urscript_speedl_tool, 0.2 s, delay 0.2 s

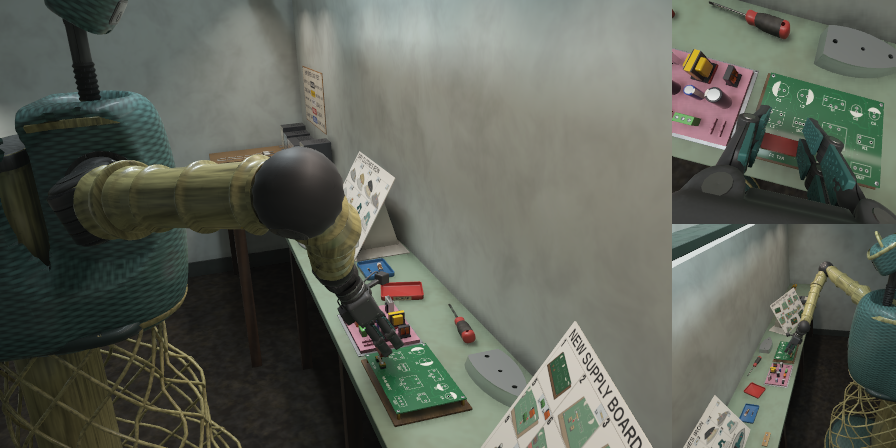R 65 690 1150, 46 87 18, 23 7 -97, 44. Camera 778, -2 34 94, 100 7 0

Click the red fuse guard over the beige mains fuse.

speedl(in_tool([0.000, 0.000, 0.000, 0.00, 0.00, 0.00]), a=5)
rq_move(179)
